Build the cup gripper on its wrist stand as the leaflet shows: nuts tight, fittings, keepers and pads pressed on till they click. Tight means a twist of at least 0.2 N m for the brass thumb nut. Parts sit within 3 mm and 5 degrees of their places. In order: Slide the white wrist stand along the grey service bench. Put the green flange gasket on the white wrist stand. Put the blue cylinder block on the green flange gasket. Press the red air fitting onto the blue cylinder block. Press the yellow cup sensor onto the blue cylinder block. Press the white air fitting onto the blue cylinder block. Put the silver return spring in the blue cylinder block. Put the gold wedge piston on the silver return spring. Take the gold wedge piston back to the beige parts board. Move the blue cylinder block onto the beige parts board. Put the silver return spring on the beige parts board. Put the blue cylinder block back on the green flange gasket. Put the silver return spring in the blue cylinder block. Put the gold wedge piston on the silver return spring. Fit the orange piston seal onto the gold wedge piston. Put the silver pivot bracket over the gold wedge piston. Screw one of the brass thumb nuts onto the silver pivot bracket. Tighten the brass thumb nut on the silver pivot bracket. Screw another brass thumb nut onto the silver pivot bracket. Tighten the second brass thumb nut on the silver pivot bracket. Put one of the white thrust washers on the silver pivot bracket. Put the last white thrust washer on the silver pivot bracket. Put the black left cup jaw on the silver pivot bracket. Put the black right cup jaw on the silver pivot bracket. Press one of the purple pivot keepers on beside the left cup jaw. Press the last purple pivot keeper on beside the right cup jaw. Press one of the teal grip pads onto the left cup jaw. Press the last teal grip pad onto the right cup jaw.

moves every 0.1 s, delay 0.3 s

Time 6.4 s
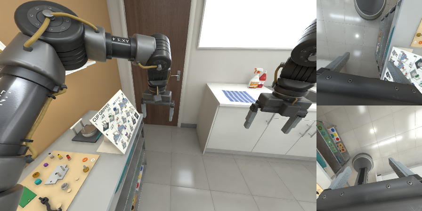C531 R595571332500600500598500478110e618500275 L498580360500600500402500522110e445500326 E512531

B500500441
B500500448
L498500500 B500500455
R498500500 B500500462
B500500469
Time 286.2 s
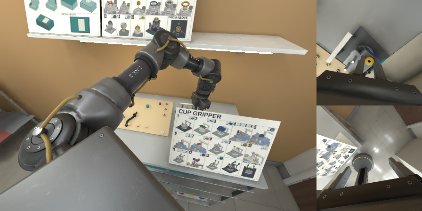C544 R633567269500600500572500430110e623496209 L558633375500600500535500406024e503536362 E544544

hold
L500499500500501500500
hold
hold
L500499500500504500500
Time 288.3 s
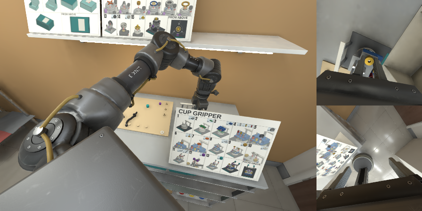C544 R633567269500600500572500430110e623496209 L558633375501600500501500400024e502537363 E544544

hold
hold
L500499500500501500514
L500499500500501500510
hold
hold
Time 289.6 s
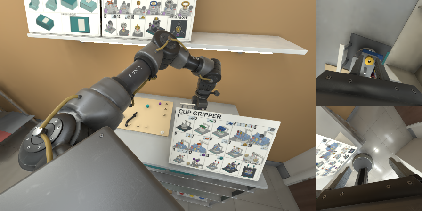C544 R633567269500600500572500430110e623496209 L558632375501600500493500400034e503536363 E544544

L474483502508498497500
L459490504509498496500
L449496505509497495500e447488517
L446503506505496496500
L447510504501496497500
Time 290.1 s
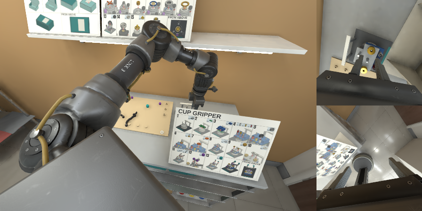C544 R633567269500600500572500430110e623496209 L548624376504600509495509401034e490529367 E544544

L449516505499497497500e443519515
L451518505499497497500e443523512
L448517507499496498500e440525508
L445513509499496498500e435524503
L442510510498496497500e433520497
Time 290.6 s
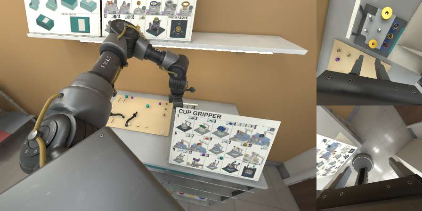C544 R633567269500600500572500430110e623496209 L524629378509599514501514401034e467530374 E544544

L443509511499496497500
L444509511499496497500
L444509512499497497500
L445509514499496497500e441521478
L444509516499496498500
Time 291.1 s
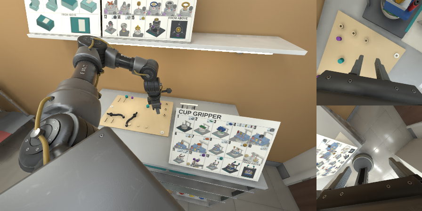C544 R633567269500600500572500430110e623496208 L496635383513598512509511401034e435541374 E544544

L444509517499496498500
L445508518499496497500
L446509518499496497500
L446509519500496498500
L446509521500496498500
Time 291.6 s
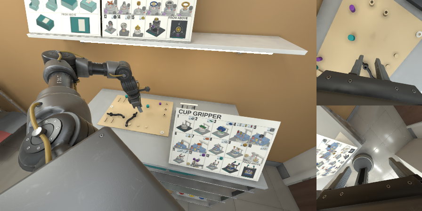C544 R633567269500600500572500430110e623496208 L465640392518598511516508402034e401552360 E544544

L447509522500496497500
L447509523500496497500
L447509523499496498500e491506490
L448508525499496498500
L451508525499496498500
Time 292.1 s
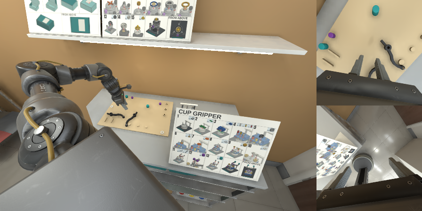C544 R633567269500600500572500430110e623496208 L438645403522597512523506403034e388555350 E544544

L458507521498496499500
L468506516497497500500
L480504510497498500500
L489502506
hold
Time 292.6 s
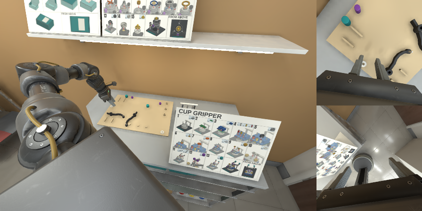C544 R633567269500600500572500430110e623496208 L416648414525596510529502404034e389556350 E544544

hold
hold
hold
hold
hold
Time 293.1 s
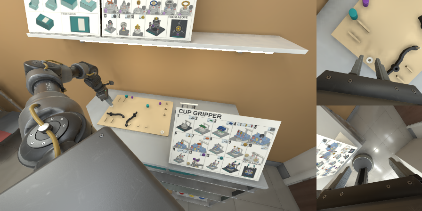C544 R633567269500600500572500430110e623496209 L412649416525597508531500405034e392555353 E544544

L501500500
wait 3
L499505498
L499510496499499500500
L499513496
L499512498
L499509500
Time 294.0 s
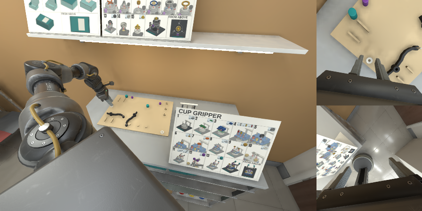C544 R633567269500600500572500430110e623496209 L412651416524597508531500405034e392556353 E544544

L500506500
hold
hold
L500500500
L500500500501500500466
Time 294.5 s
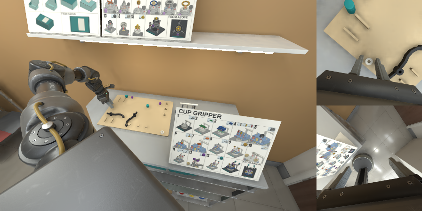C544 R633567269500600500572500430110e623496208 L412655415524597508531500405034e393556354 E544544

hold
hold
hold
hold
hold
hold
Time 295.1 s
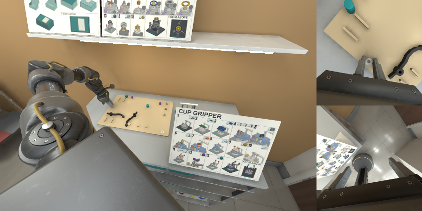C544 R633567269500600500572500430110e623496209 L412655415524597508531500405020e393556354 E544544

hold
L503492499
L508484497500498500500
L520482493500493500500
L532485489499488500500
L544487487499484500500
L551488485500482500500
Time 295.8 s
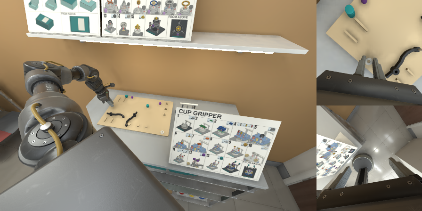C544 R633567269500600500572500430110e623496208 L416650414524597509535500406020e390556351 E544544

L554488485500482500500
L553488484500482500500
L553488485500482499500
L553489484500481499500
L553489485499481500500
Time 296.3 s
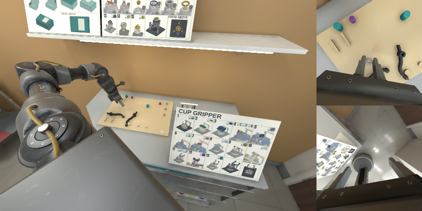C544 R633567269500600500572500430110e623496209 L438644407520597515559501419020e389555350 E544544

L553489485499482500500
Re501500500 L554488486500482500500e539490527
L553488485500481500500e545489528
L554487486500481500500e553486528
L553489486499481500500
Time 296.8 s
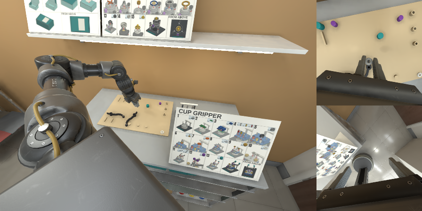C544 R633567269500600500572500430110e623496209 L465639399515597521582500442020e400553360 E544544

L554488487500482500500
L554488487500481500500e567486519
L554489487500481500500e571475513
L554488489500481500500e573471507
L554487490500482500500e571474501
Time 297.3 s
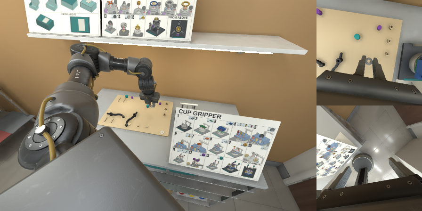C544 R633567269500600500572500430110e623496208 L492633392507597525596500472020e427547373 E544544

L554487490500481500500e571477495
L554488491500481500500e567483491
L553487494500482500500e566482485
L552489497500482500500e563488482
L548492501500484500500e555496482
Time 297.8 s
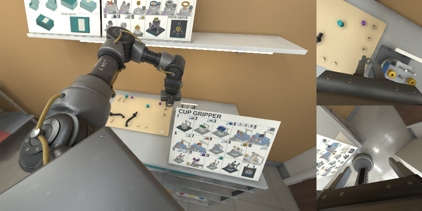C544 R633567269500600500572500430110e623496209 L522626386498597526600500508020e470533374 E544544

L538496502500487499500e542502485
L525500502501491499500e529501488
L513504502e517500492
L505505502e510499495
L501503501500500500500
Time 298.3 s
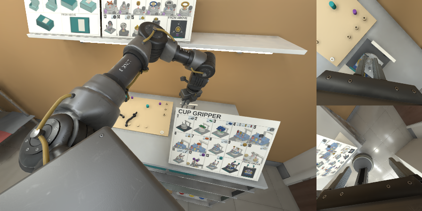C544 R633567269500600500572500430110e623496209 L542623386491597524595500532020e492531367 E544544

hold
hold
hold
hold
L500501500
L500502500
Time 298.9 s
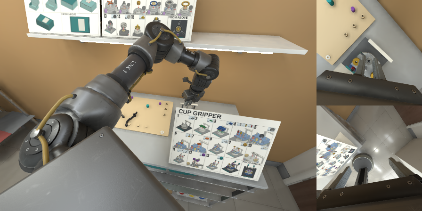C544 R633567269500600500572500430110e623496209 L545625386491597524594500534020e497531364 E544544

L500504500
L500504500
L500505500
L500505500
L499505500
L499505500
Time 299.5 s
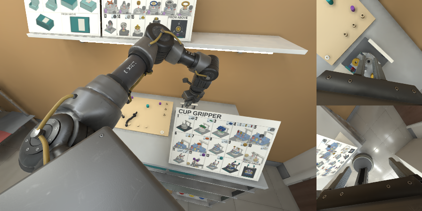C544 R633567269500600500572500430110e623496209 L545626386491597524594500534020e497532364 E544544

L499505500
L500505500
L500505500
L500506500
L500505500
